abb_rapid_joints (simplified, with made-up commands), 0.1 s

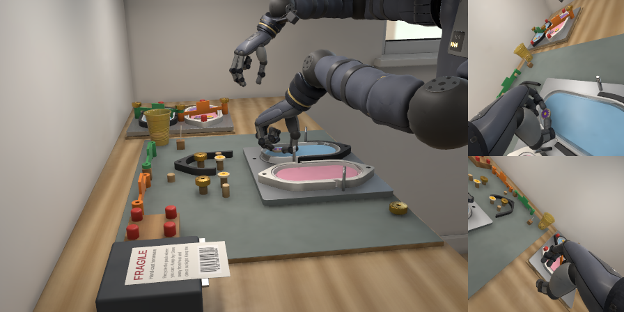R joints 86 81 -86 110 79 -55 18, 519 -371 145, 0 0 -100, 97 26 0, 34, tips 14 22 124, 24 71 126, 6 72 125, -10 40 66, -22 39 60. L joints 65 23 -80 104 44 -66 42, 505 -41 37, 0 0 -100, -77 64 0, 9, tips 18 -30 107, 18 -63 108, 6 -44 66, -10 -41 59, -21 -41 53. Torso joints 640. Base. Camera 682 869 360, -8 -94 -33, -99 10 -3
T_ROB_R: MoveAbsJ [86.0,81.0,-85.7,110.4,79.1,-54.6,17.6], v10, fine, tool0;
T_ROB_R: g_MoveTo 34.1;
T_ROB_R: Set_thumb [14.4,22.3,123.9];
T_ROB_R: Set_index [23.9,71.3,125.7];
T_ROB_R: Set_middle [6.2,71.5,125.3];
T_ROB_R: Set_ring [-9.7,39.9,66.1];
T_ROB_R: Set_little [-21.6,39.0,59.6];
T_ROB_L: MoveAbsJ [65.2,23.1,-80.4,104.4,43.7,-66.4,42.4], v10, fine, tool0;
T_ROB_L: g_MoveTo 8.8;
T_ROB_L: Set_thumb [17.6,-29.5,106.5];
T_ROB_L: Set_index [17.7,-62.9,108.0];
T_ROB_L: Set_middle [6.2,-43.7,66.2];
T_ROB_L: Set_ring [-9.8,-41.2,59.4];
T_ROB_L: Set_little [-21.4,-40.8,53.4];
Set_torso [640.3];
Set_base [0.0,0.0,0.0];

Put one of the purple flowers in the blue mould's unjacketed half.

T_ROB_R: g_MoveTo 33.9;
T_ROB_R: Set_thumb [14.5,22.1,123.9];
T_ROB_R: Set_index [24.2,70.8,125.7];
T_ROB_R: Set_middle [6.2,71.7,125.2];
T_ROB_R: Set_ring [-9.7,39.8,66.1];
T_ROB_R: Set_little [-21.4,38.9,59.5];
T_ROB_L: MoveAbsJ [64.7,23.0,-80.6,104.2,43.0,-66.0,42.5], v50, fine, tool0;
T_ROB_L: g_MoveTo 5.2;
T_ROB_L: Set_thumb [17.4,-31.4,105.3];
T_ROB_L: Set_index [17.9,-59.0,106.4];
T_ROB_L: Set_middle [6.2,-43.7,66.7];
T_ROB_L: Set_ring [-9.9,-41.3,59.3];
T_ROB_L: Set_little [-20.9,-40.8,53.3];
